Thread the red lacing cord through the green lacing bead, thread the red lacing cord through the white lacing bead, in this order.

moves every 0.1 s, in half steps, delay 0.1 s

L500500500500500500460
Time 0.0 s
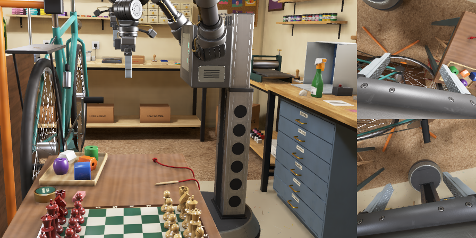C513 R429522700500600500488500599110e461444760 L455540591500600500512500401110e516457585

L498500490497496503460
L491500471493488508460
L485502441483478516460
L478504411474466525500
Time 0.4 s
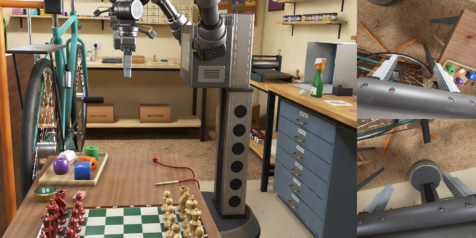C513 R429522700500600500488500599110e461445759 L454541588497600497518497402073e517458585

L471504386469456534500
L466502371468450541500
L463502370470452544500
L466500375472454545500
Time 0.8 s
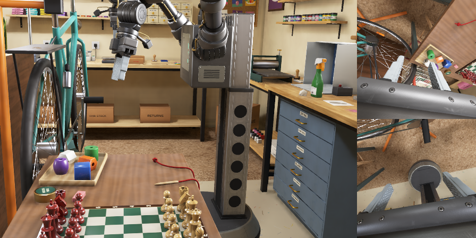C513 R429522700500600500488500599110e461445760 L448541565479594473548486413055e522463580

L469500378476458548500
L469498382476462550500
L475498401480468544500
L482498427486476533500
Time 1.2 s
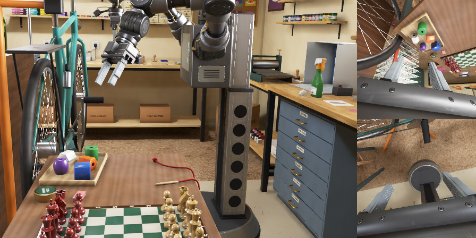C513 R429522700500600500488500599110e461445760 L442542541461578451573493432055e528474573

L490498458492486521500
L494498483
hold
hold
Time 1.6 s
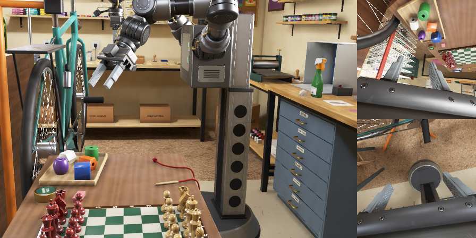C513 R429522700500600500488500599110e461445760 L440541534457571444579500439055e530480570

hold
R500504500 L500502500
R501514502e500514500 L500512500e500514500
R501528502e500530500 L500528500e500528500
R500542500e500542500 L500544500e500542500
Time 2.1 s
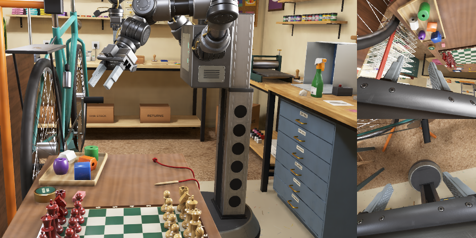C513 R429523700500600500488500599110e460445760 L440542534457571444579500439055e530481570

R499552498e496546500 L500552500e499548498
R500554500e494548501 L501554502e499550498
R501550502e496546502 L501548502e500548500
R501544502e501544502 L500542500e500544500
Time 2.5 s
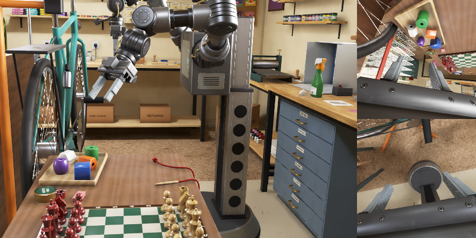C513 R429533700500600500488500599110e460454760 L440552534457571444579500439055e530490570

R501542502e502544499 L500540500e500544500
R500542500e502546499 L500542500e500544500
R500546500e500546500 L500546500e500546500
R500546500e500546500 L500546500e500544500
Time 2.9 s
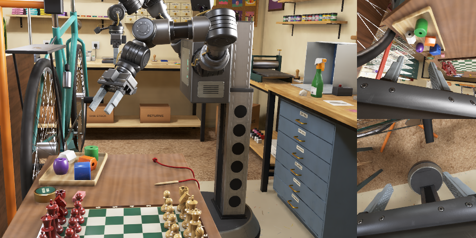C513 R429542700500600500488500599110e460463760 L440561534457571444579500439055e530499570

R501546502e500546500 L501544502e500546500
R501544502e500544500 L501542502e500544500
R501542502e500542500 L501542502e500544500
R500534500e504540500 L500536500e501538502
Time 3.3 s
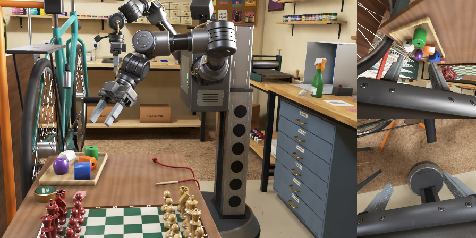C513 R429551700500600500488500599110e460472760 L440570534457571444579500439055e530508570

R500522500e508530499 L500522500e500528504
R500508500
hold
hold
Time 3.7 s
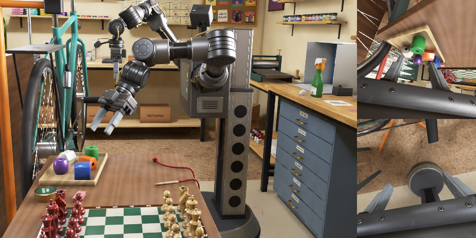C513 R429556700500600500488500599110e461478760 L440575534457571444579500439055e530514570

hold
hold
L497510497
L494522492
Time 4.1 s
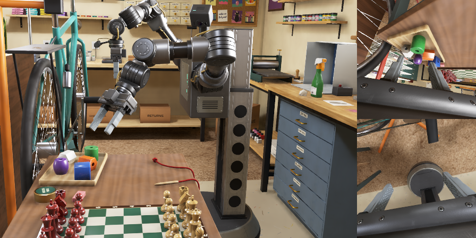C513 R429556700500600500488500599110e461478759 L440575534457571444579500439055e530514570

L489542485
L485556481
L482558480
L485550481
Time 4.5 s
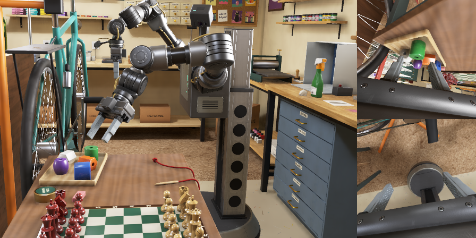C513 R429556700500600500488500599110e461478760 L438582531457571444579500439055e528517569

L486538484
L487530486
L491520491
L495512494
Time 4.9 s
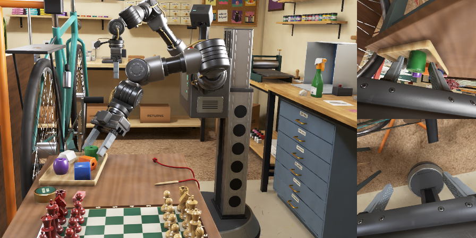C513 R429556700500600500488500599110e461478760 L435591527457571444579500439055e524521568

L498504496
L500502500
hold
hold
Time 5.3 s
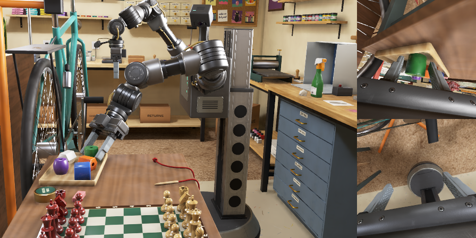C513 R429556700500600500488500599110e461478760 L435593526457571444579500439055e523522568

hold
L500498500500500500460
L500498500500500500460
L500498500500500500460
L500500500500500500461
hold
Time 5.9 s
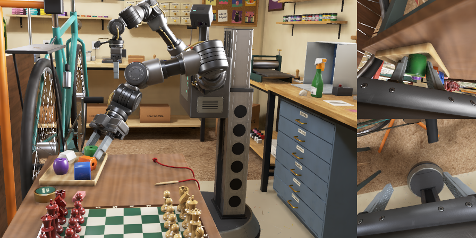C513 R429556700500600500488500599110e461478759 L434593526457571444579500439039e523522568

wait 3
L501488502
L503472501
L509448496
L517436490498502496500
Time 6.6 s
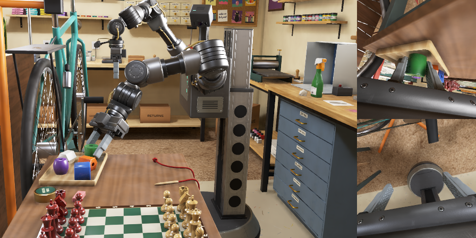C513 R429556700500600500488500599110e461478759 L435590526457571444579500439038e524521568

L532438483494508483500
L543454479489518466500
L554478474484530444500
L561494470481540428500
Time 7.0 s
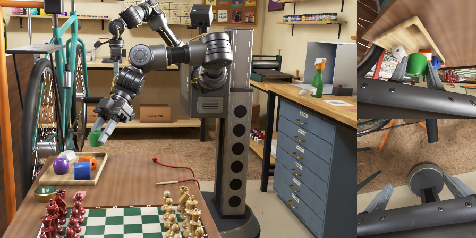C513 R429556700500600500488500599110e461478759 L440579524461573444574489434038e527515570

L565502469481544419500
L565502469485548417500e438444539
L566502471491550416500
L566500471495550417500
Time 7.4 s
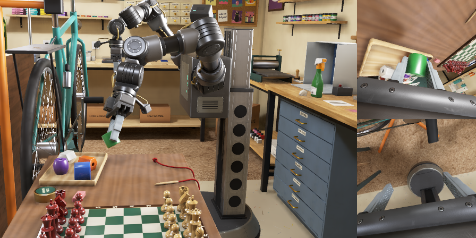C513 R429556700500600500488500599110e461478759 L453579517485581443536451421038e518504576

L564500471501548419500
L561498470504546421500
L562498472510546421500
L564498471514548419500
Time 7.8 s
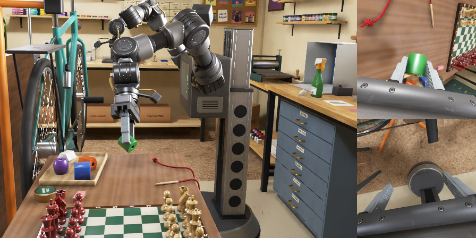C513 R429556700500600500488500599110e461478759 L465579512512582444477447418038e505499582

L566498471518548417500
L564502471520544423500e437534511
L558518472519532441500e459542496
L554536474515520460500
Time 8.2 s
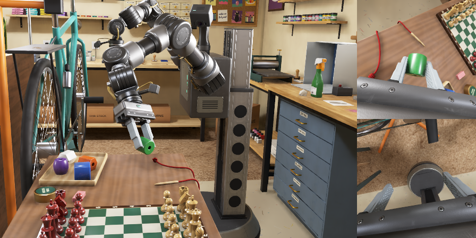C513 R429556700500600500488500599110e461478760 L478579506537575445432482429038e491503587

L547550477506510480500
L537552481
L526546489
L513538494
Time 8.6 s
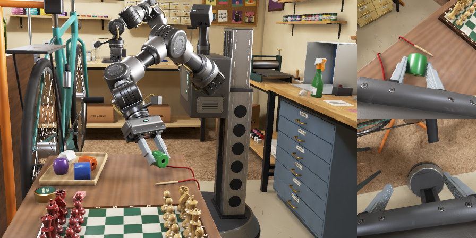C513 R429556700500600500488500599110e461478760 L488588501546570446424500435038e489511583

L504526498
L502516499
hold
L501504502501500502516
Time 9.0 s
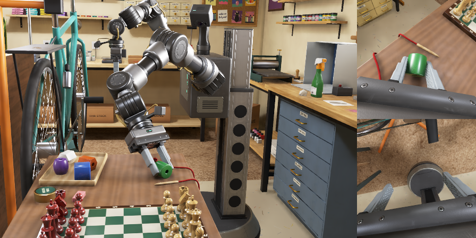C513 R429556700500600500488500599110e461478760 L489593500546570446424500435038e490514581

hold
L500504500502500499500
hold
L498500501
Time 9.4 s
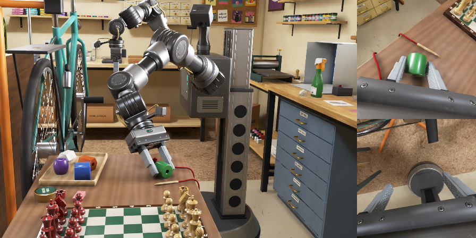C513 R429556700500600500488500599110e461478760 L489594500546571446424500436052e490514581

hold
hold
hold
hold
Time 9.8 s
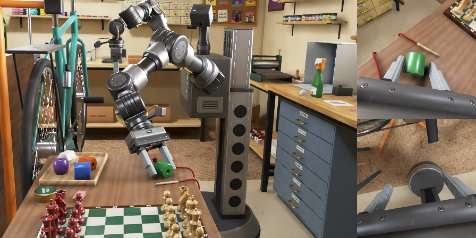C513 R429556700500600500488500599110e461478759 L489594500546571446424500436054e490514581

L497488503
L493472510
L489450514
L486436517502502499500
L476434515510512498500
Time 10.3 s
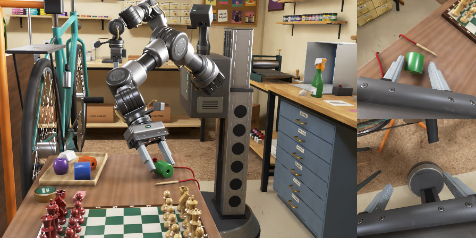C513 R429556700500600500488500599110e461478759 L488589502546571446424500436054e490511582

L465444516524526496500
L452466515538546492500
L441486515547560492500
L434498514550570493500
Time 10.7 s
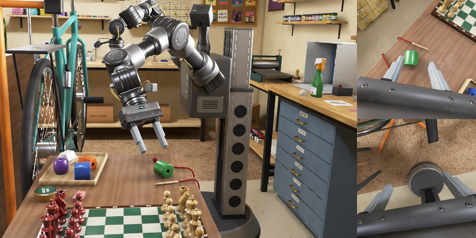C513 R429556700500600500488500599110e461478759 L481578505539577450414511450054e490503587

L432500515548576494500
L429500517543582498500
L427498518540586502500
L429496517536586506500
